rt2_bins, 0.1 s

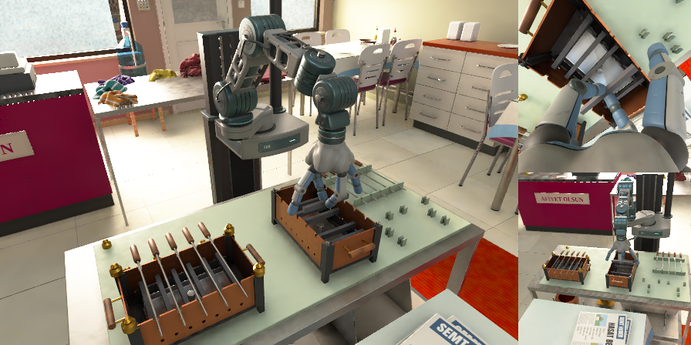R 615 -96 156, 0 0 -100, 100 -4 0, 4, tips 0 -11 157, 98 0 156, 0 12 157, -98 0 156. Base. Camera 1155 -561 623, -78 40 -49, 48 88 -3

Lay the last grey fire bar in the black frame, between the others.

0 128 128 122 126 128 128 255 128 128 128 128 128 128 128 128 128 128 128 128 128 128 128
